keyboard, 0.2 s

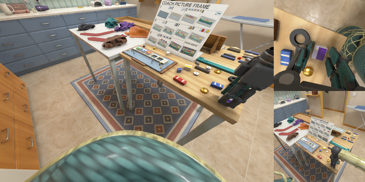R 361 278 219, 0 100 0, -67 0 -74, 45. Base. Camera 1134, 0 74 67, 100 0 0

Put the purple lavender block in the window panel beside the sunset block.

> f1 x40
